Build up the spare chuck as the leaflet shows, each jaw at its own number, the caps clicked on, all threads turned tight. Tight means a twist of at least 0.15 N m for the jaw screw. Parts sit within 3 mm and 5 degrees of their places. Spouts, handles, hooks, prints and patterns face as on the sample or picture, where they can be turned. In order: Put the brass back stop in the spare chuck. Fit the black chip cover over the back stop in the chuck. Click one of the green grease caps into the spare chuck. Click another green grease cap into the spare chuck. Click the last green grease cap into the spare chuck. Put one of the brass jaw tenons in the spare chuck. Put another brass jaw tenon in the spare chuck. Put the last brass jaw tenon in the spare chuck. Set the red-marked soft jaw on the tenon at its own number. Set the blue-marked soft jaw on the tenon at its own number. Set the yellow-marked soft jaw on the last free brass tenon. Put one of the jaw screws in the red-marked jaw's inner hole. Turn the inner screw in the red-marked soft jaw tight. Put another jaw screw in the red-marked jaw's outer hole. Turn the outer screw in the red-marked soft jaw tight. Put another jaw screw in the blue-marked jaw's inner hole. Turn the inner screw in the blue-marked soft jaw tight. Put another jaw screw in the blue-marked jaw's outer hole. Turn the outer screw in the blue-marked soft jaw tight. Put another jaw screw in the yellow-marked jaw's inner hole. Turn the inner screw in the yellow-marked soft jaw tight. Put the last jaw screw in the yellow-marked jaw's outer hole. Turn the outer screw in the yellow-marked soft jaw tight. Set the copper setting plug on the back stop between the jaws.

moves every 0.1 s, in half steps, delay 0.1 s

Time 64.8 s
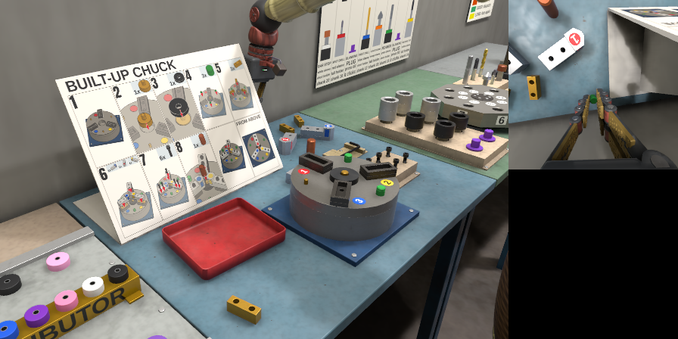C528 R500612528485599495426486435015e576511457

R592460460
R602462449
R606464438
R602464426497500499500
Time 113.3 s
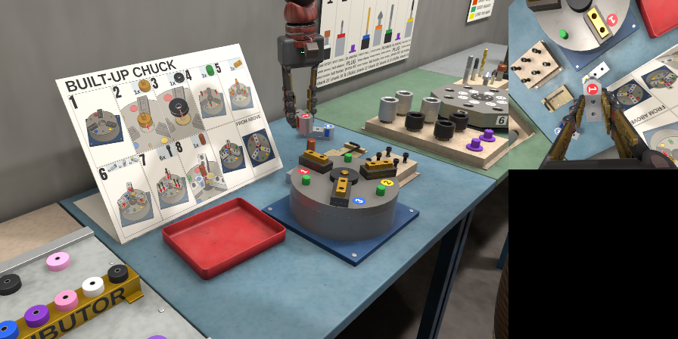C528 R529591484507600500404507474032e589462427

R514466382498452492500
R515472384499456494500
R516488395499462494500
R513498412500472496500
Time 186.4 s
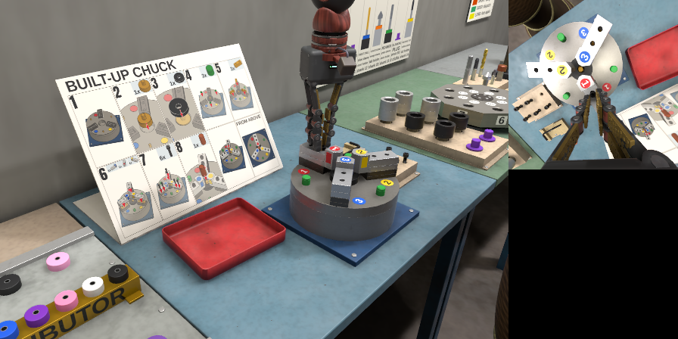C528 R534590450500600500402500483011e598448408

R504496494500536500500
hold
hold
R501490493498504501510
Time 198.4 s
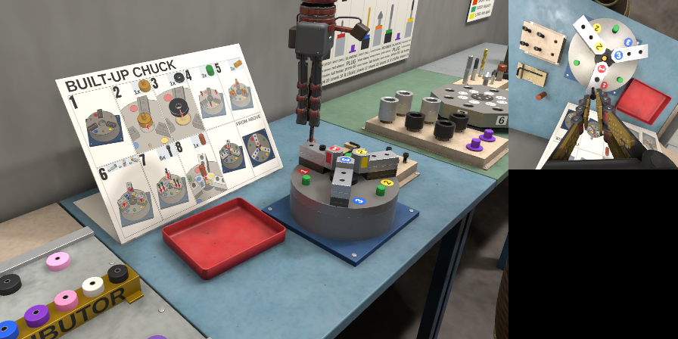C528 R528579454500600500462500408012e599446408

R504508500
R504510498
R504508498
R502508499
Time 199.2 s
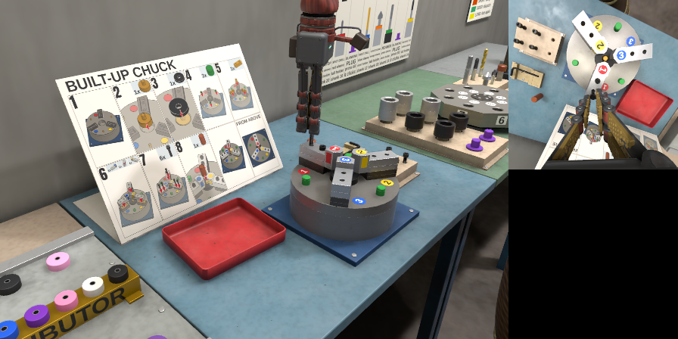C528 R528584454499600498462498407012e597448410

R502508499
R502508499
R503508501
R503508501
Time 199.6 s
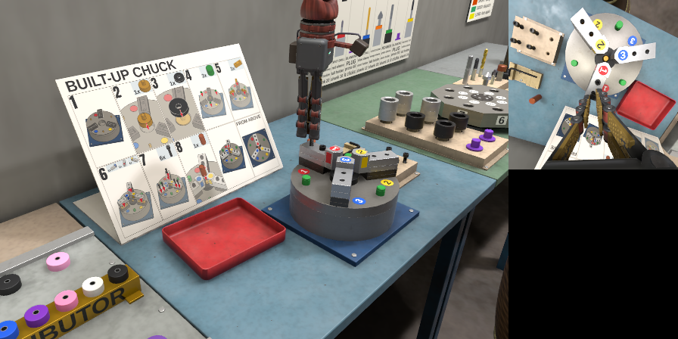C528 R529586454499600498462498407012e596449410

R504508498
R504508498
R504508498
R502508499
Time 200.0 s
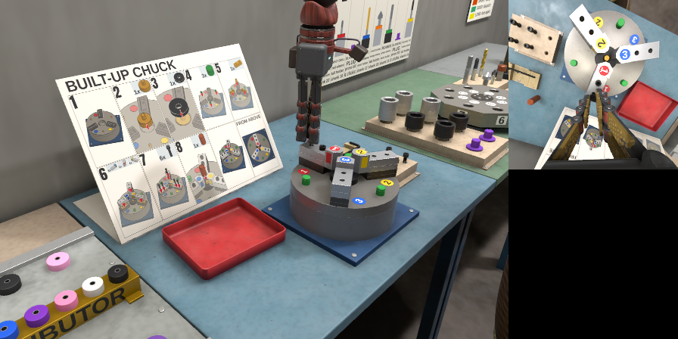C528 R529589454499600498462498407012e596450411

R502508499
R503506501
hold
R503496501
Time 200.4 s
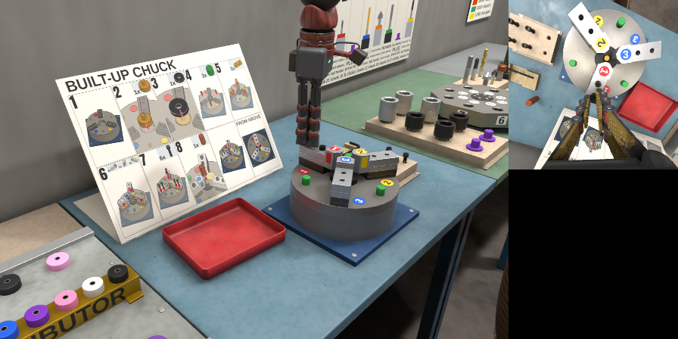C528 R529590454499600498463498407012e595451411

hold
hold
hold
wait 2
R504498503500520500505
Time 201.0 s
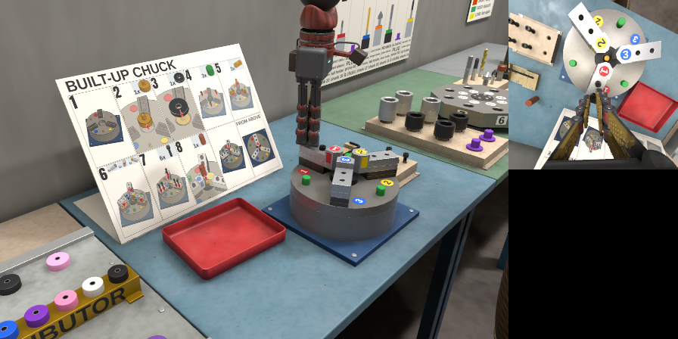C528 R529590454499600498463498407012e595451411

R504500503500544500500
R504500505500576500500
R507500505502600499500
R509500505502614499500
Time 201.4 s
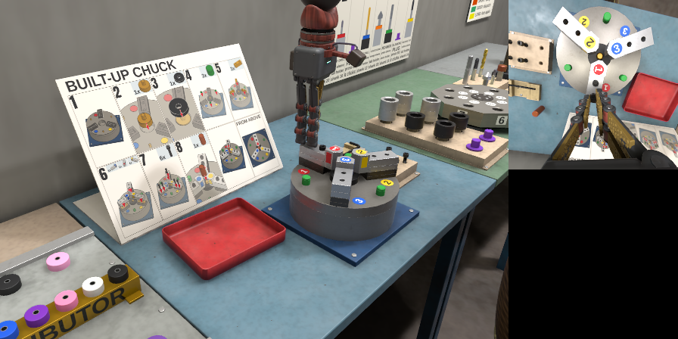C528 R529590454499600498439498421012e595451411

R508500503500616500500
R510500502500618500500
R509500500500618500500
R509500500502618499500
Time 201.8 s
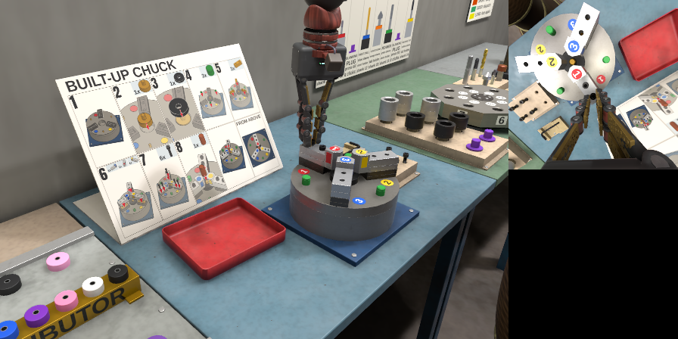C528 R530590454498600499401498489012e596450411

R508500498502618499500
R507500497500618500500
R507500497500610500510
R505498497499576498505
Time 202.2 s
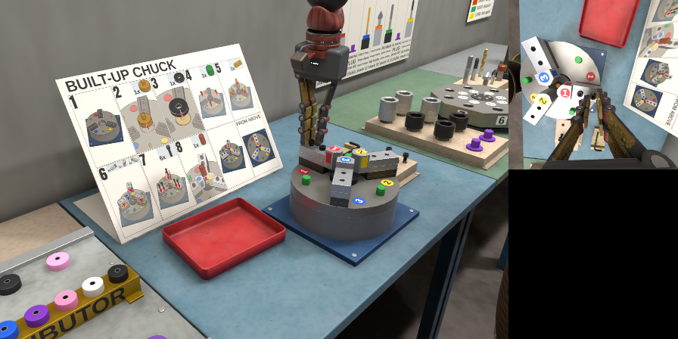C528 R531590454498600501423498564012e597450410

R504496500496536497500
hold
R503494501500494500500
R502494499500452500500
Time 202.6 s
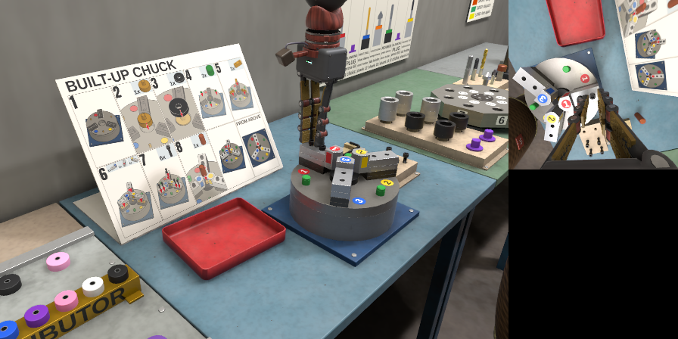C528 R531590454500600499450500587017e596450411

R498494501500404500500
R497498504500378500500
R495498504501372502500
R496498502501372502500
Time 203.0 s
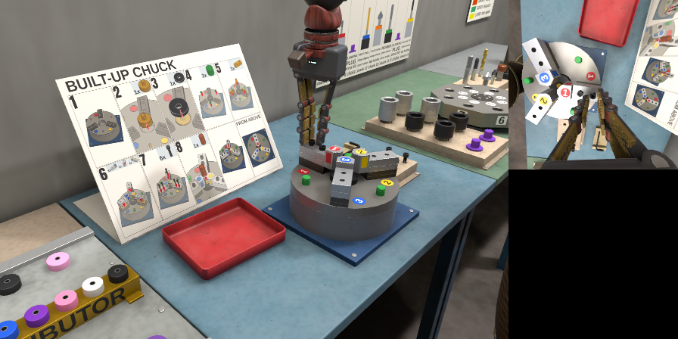C528 R531590455500600500412500548017e596450411

R496496500501370502500
R496496497500370500500
R496498495500370500500
R497500495500372500500
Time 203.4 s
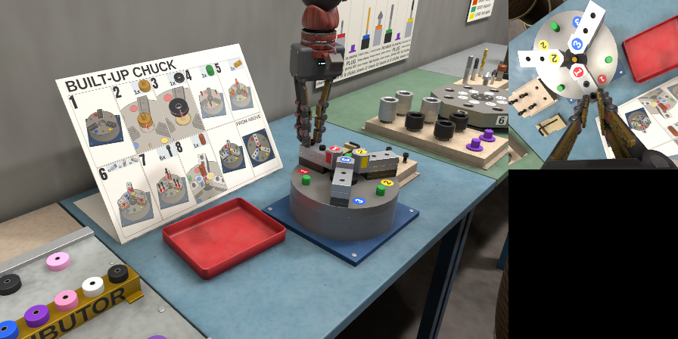C528 R529590455500600500408500462017e595451411

R499500494500380500492
R500498496500418500500
R501496497501470502500
R504496503501540502500
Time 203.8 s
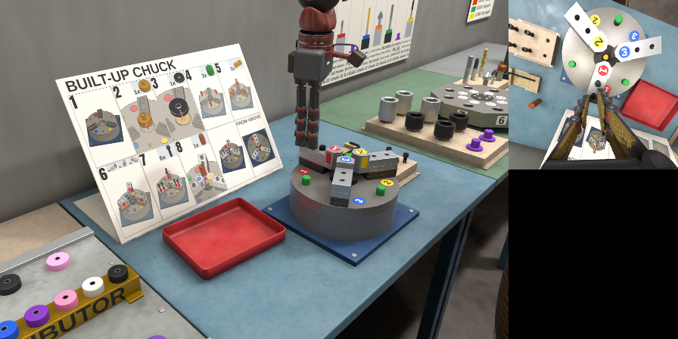C528 R528591454500600500462500408017e594451411

R507496505500594500500
R509496505500622500500
R509496505500630500497
R510494502500630500497
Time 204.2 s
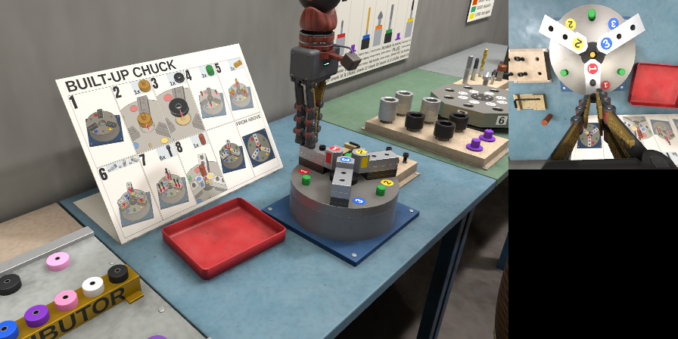C528 R529591454500600500422500437012e595451411

R510494502500630500497
R509494500500628500505
R508494498500628500500
R507494497500628500500
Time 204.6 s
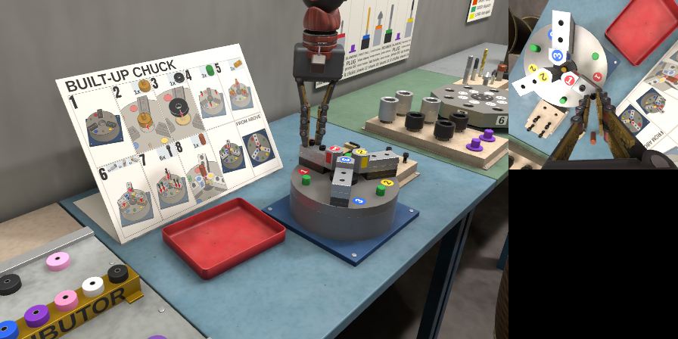C528 R530591455500600500402500522012e596451411

R507494497500622500510
R505494497500582500505
R502492499500530500500
R499492503500460500500
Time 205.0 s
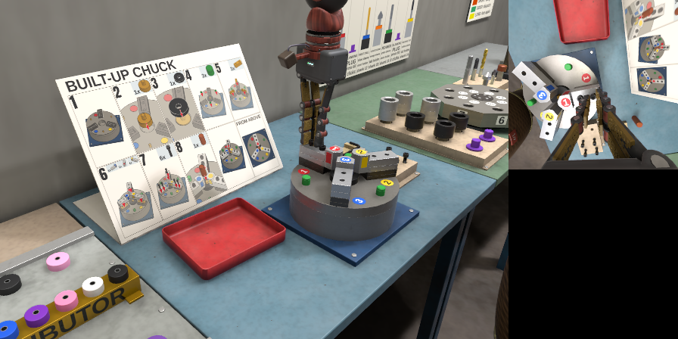C528 R531591454500600500446500584012e596450411

R499494503500406500500
R499498503500378500500
R496498502500372500500
R496498500500370500500
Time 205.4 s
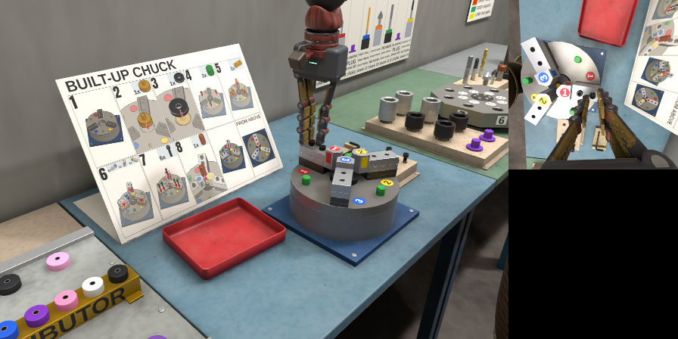C528 R531590455500600500413500549017e596450411

R495498498500370500500
R496496497500372500500
R496496497500372500500
R498498496501370502500
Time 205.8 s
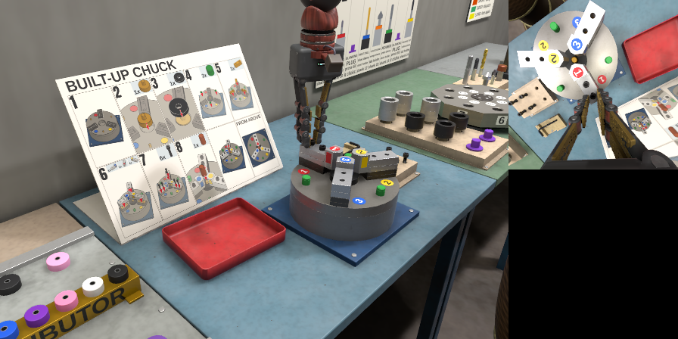C528 R529590455500600500408500462017e595451411

R499498494501378502492
R500498496500418500500
R501496497500470500500
R504496503500540500500
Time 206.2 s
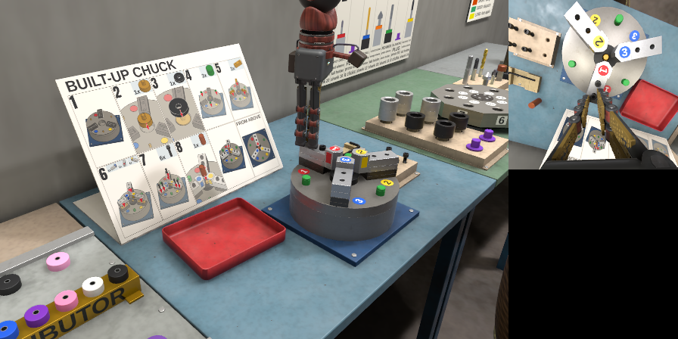C528 R528590454500600500462500408017e595451411

R506496504500594500500
R509496505500624500500
R509496505500630500500
R509496505500628500500
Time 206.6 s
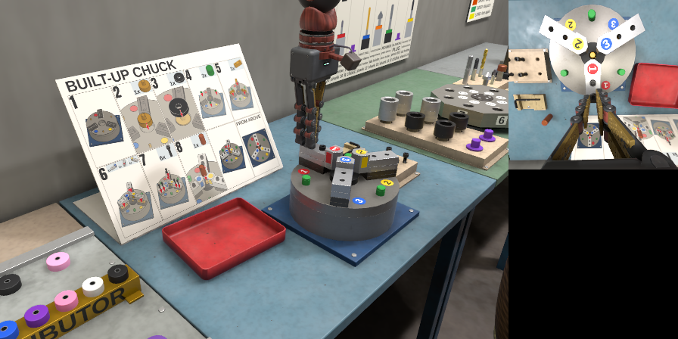C528 R529591454500600500422500438012e595451411

R510494502500628500496
R509494500500628500500
R509494500502628499500
R508494498502628499500
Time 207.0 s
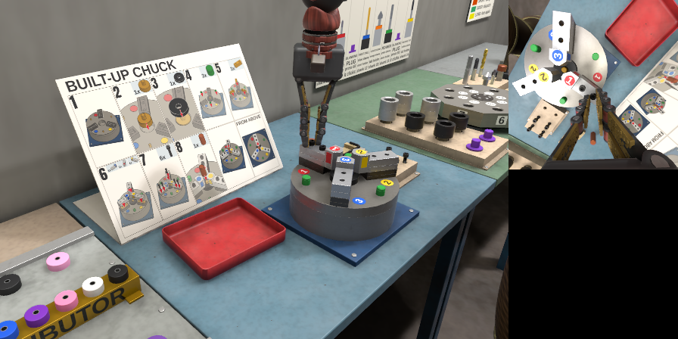C528 R530591455500600499402500522012e596451411

R507494497500622500500
R505494497500580500500
hold
hold
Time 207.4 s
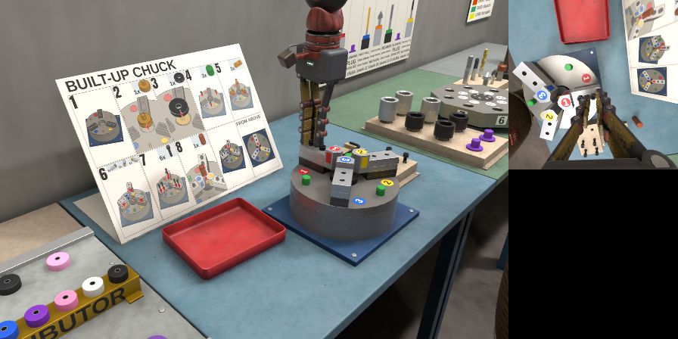C528 R531591454500600500446500584012e596450411

R501494502500500500500
hold
R501494502500502500510
R501492502502504499505
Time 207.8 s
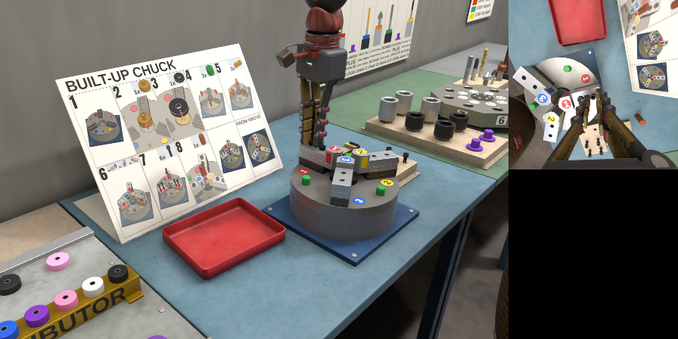C528 R531591454500600499448500586012e596450411

R499492503502476499500
R497492504501426502500
R497494504501388502500
R499496503500374500500
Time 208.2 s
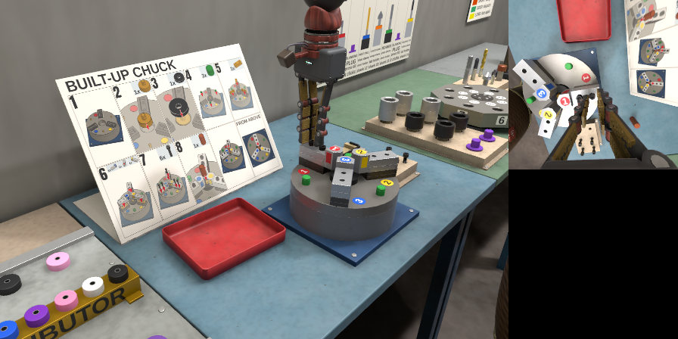C528 R531590454500600500433500574017e596450411

R496496502500370500500
R495498498500370500500
R495498498500372500500
R496496497500372500500
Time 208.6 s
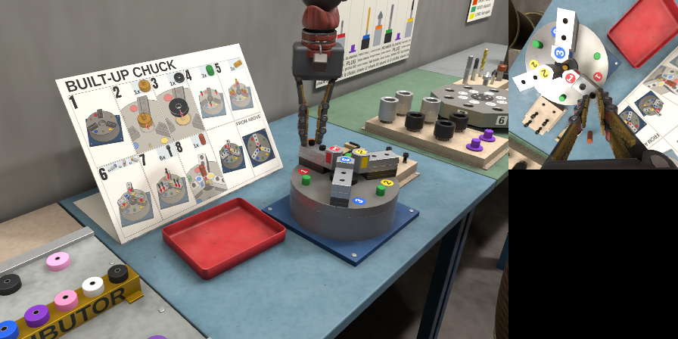C528 R530590455500600500400500494017e595451411

R496496497501372502500
R497496495501370502500
R499496494500396500492
R501496497500442500500
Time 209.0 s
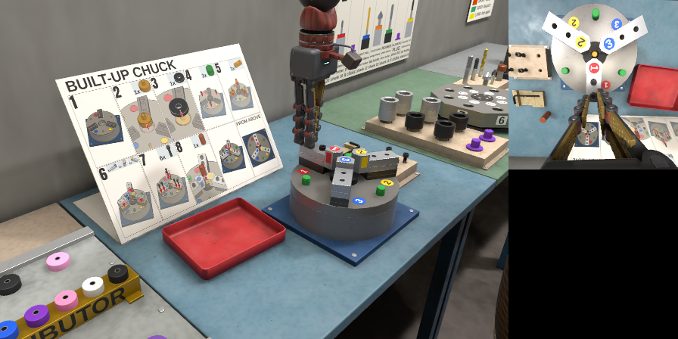C528 R528590454500600500442500418017e595451411

R503498501500506500500
R505498502500570500500
R506496504500612500500
R509496505500626500500
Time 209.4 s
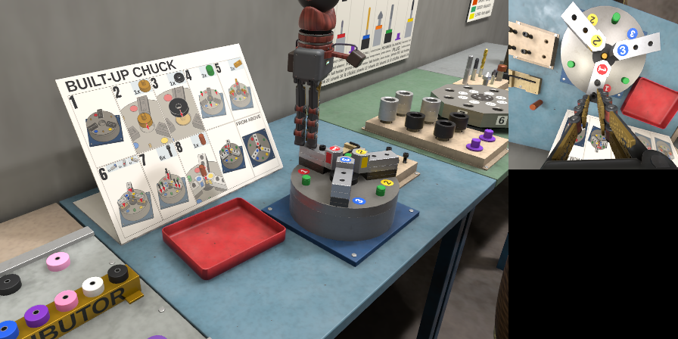C528 R528590454500600500446500416015e595451411

R508494503500628500500
R510494502500628500500
R509494500500630500497
R508494498500630500497
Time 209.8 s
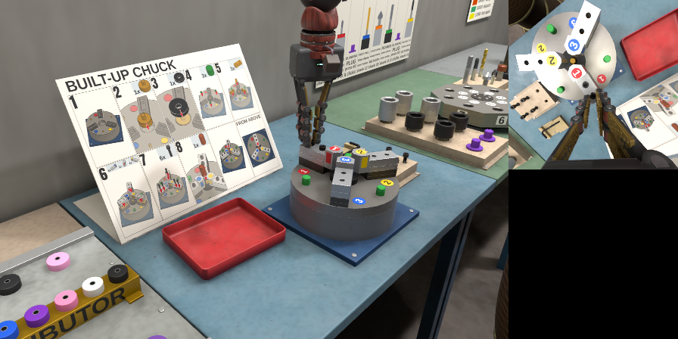C528 R530590455500600500401500488012e595451411

R507494497500628500497
R506494495500628500505
R505494496500604500510
R501492497500560500505
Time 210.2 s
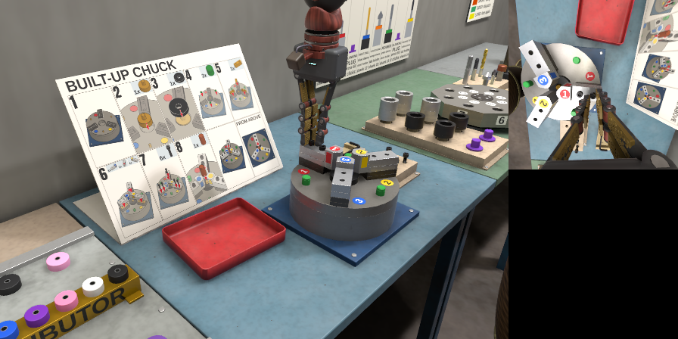C528 R531590454500600500429500570012e596451411

R498492501500494500500
R497492504501430502500
R495492504501386502500
R496496502500372500500
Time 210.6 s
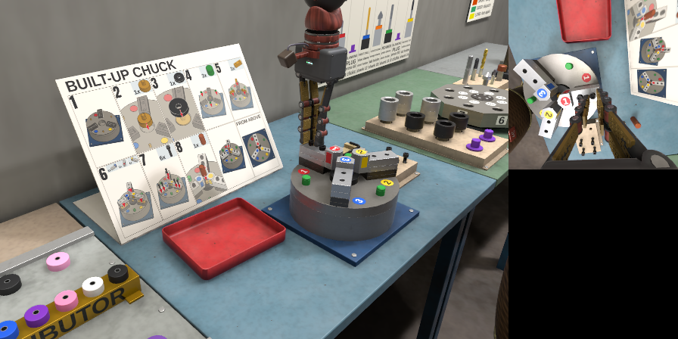C528 R531590454500600500433500574017e596450411

R496498502500370500500
R496498500500372500500
R497496499501372502500
R496496497501370502500
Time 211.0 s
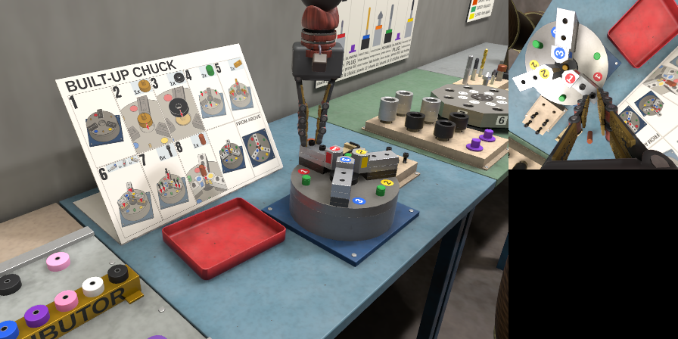C528 R530590455500600500400500495017e595451411

R497498495500370500500
R497498495500372500500
R497498495500396500492
R501496497500442500500
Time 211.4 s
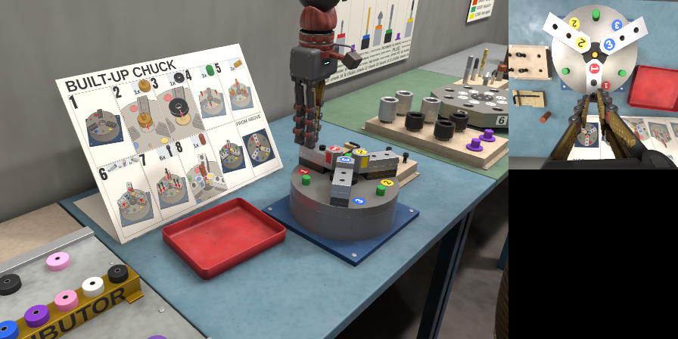C528 R529590454500600500442500418017e595451411

R504496500500506500500
R506496504500570500500
R506496504500612500500
R507496505500626500500
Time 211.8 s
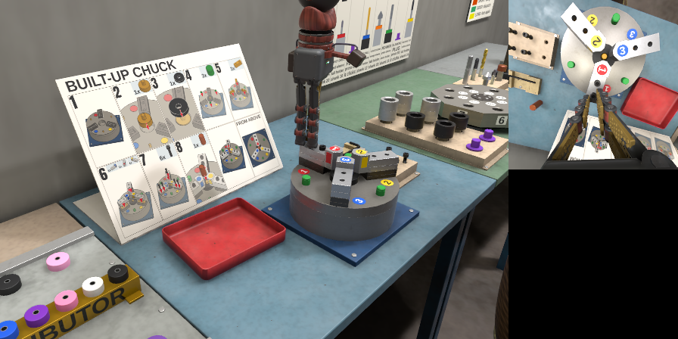C528 R529590454500600500446500416013e595451411

R507496505500630500500
R508496503500628500496
R507494501502628499500
R509494500502628499500
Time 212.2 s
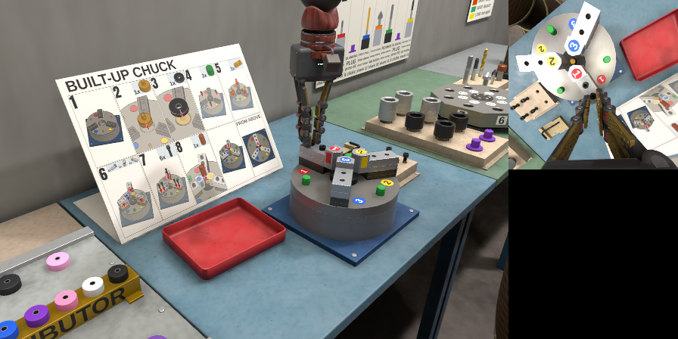C528 R530590455500600499401500489012e595451411

R508494498502630499500
R507494497500630500500
R505494497500604500510
R502494499500558500505
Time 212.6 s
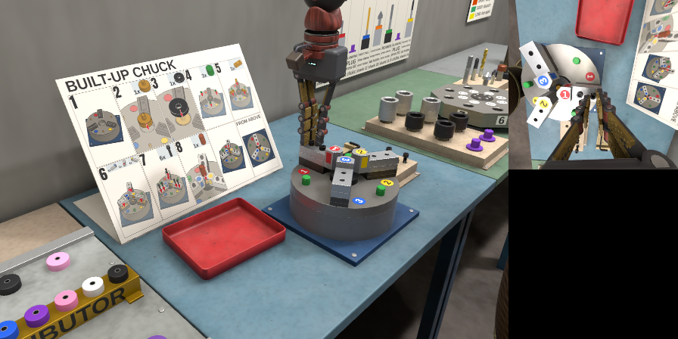C528 R531590454500600500429500571012e596451411

R501492502500494500500
R498492505501430502500
R496492506501388502500
R497494504501372502500
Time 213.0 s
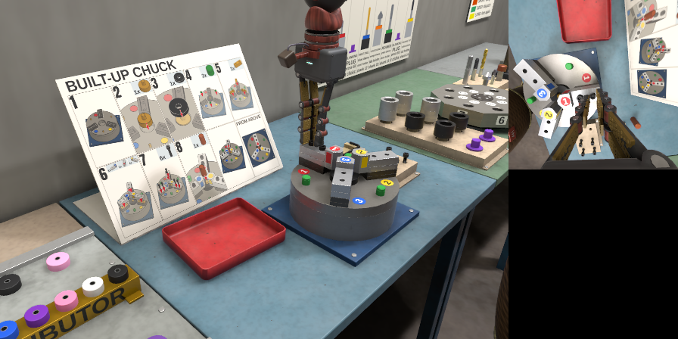C528 R531590454500600500433500574017e596451411

R496496500500370500500
R495498498500372500500
R495498498500372500500
R496498497501370502500
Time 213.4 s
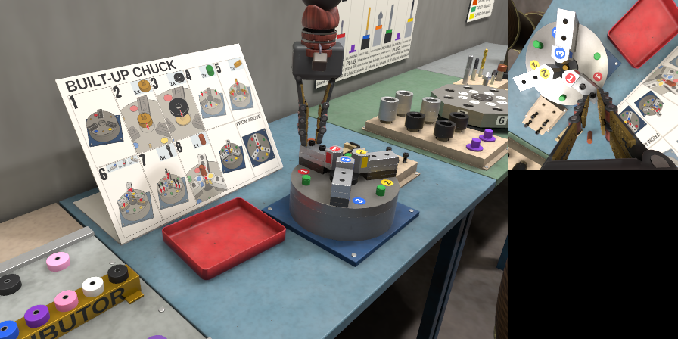C528 R530590455500600500400500495017e595451411

R498498496501370502500
R499496494501372502500
R500496496500398500492
R501496497500442500500
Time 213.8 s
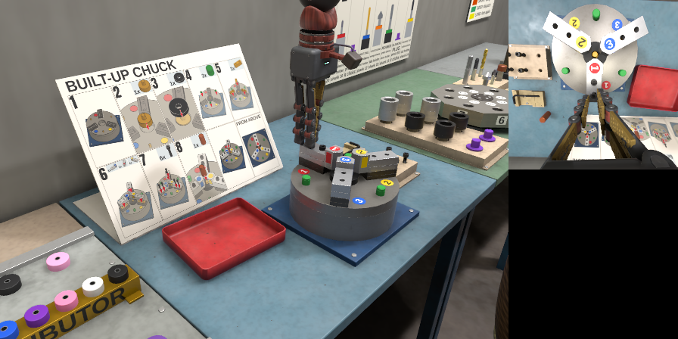C528 R529590454500600500442500418017e595451411

R502498499500504500500
R504496503500570500500
R506496504500612500500
R509496505500626500500
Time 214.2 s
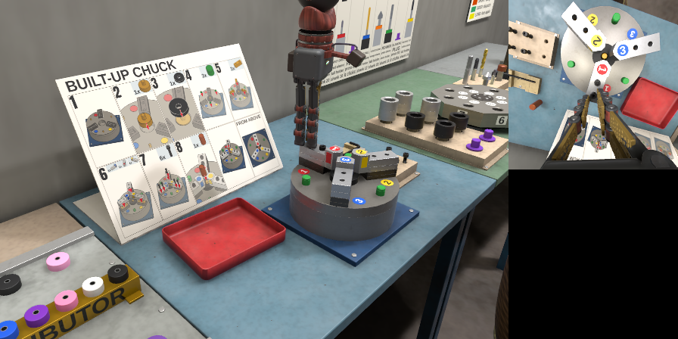C528 R528590454500600500446500416016e595451411

R511496504500628500500
R510496502500630500500
R509496500500630500496
R508496498500628500504
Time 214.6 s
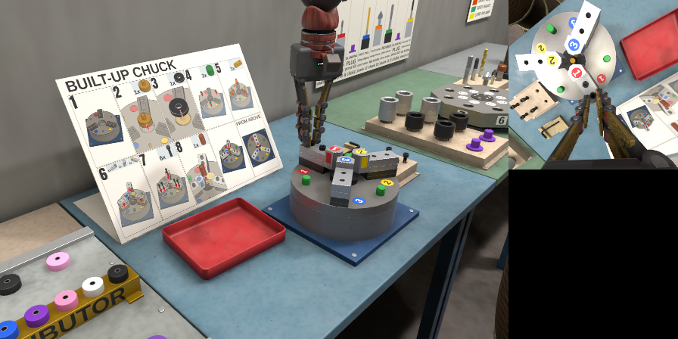C528 R530590455500600500401500489013e596451411

R507496497500628500500
R505496496500628500500
R503496496500602500500
R501496497500554500500
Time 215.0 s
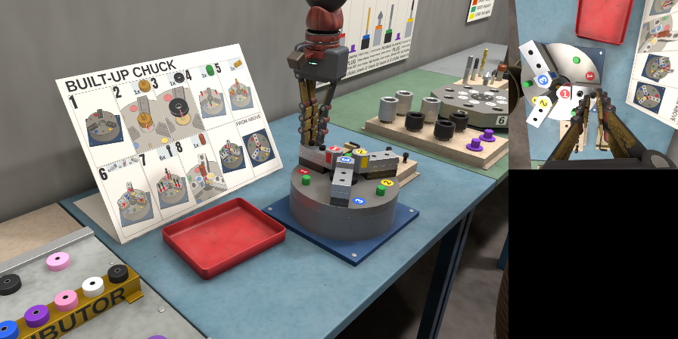C528 R531590454500600500429500570012e596451411

R498496501500518500500
hold
hold
R498494501501502502510
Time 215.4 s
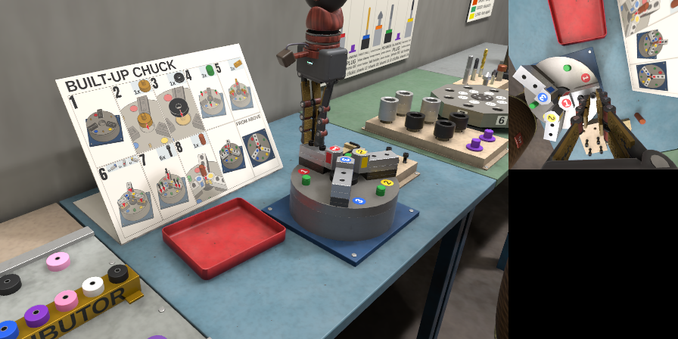C528 R532590454500600500448501586012e596451411

R498492501501496502505
R496492502501454502500
R494492505501404502500
R493492503501376502500
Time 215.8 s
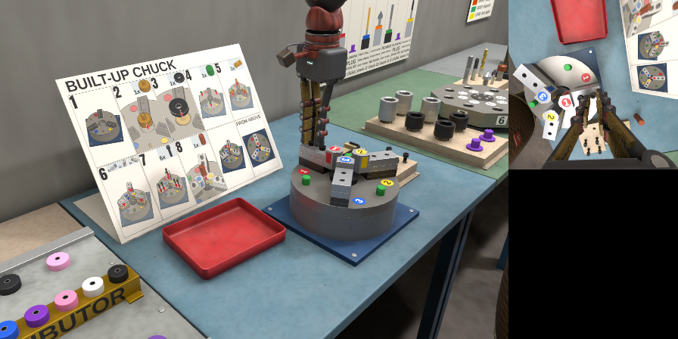C528 R532590454501600500441501580013e596451411

R493492503501370502500
R494492501499368503500
R497494499499368503500
R496498497501370502500
